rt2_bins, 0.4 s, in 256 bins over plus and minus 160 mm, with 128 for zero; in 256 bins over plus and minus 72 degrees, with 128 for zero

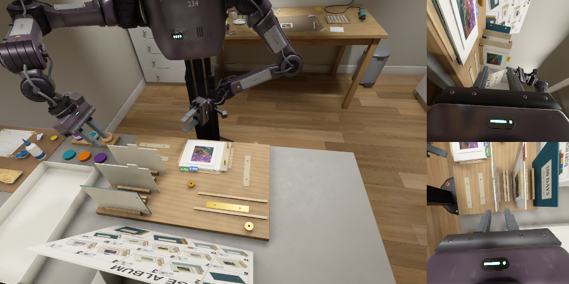R 502 -295 193, 7 37 -93, 98 -20 0, 30. L 371 -43 107, 79 -61 0, 5 6 100, 42. Base. Camera 984 96 663, -68 -4 -73, 2 100 -8

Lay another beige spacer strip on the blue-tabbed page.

0 128 129 128 128 128 128 185 165 175 124 173 139 112 158 128 128 128
